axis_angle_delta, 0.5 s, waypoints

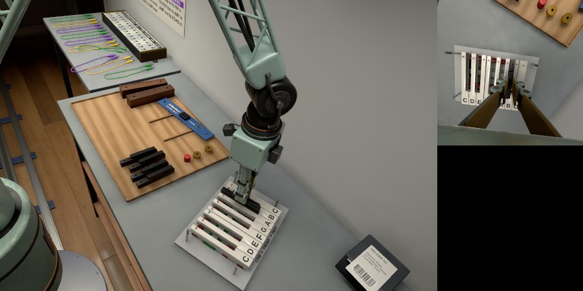R 594 -337 82, 1 -3 -100, 96 27 0, 12. Base. Camera 142 -604 732, 55 48 -69, 74 -66 13

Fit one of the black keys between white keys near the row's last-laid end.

position: 0.0 -0.1 -1.3; rotation: 0.94 0.33 -0.04 1.6; gripper: 0.8
base: 0.0 0.0 0.0
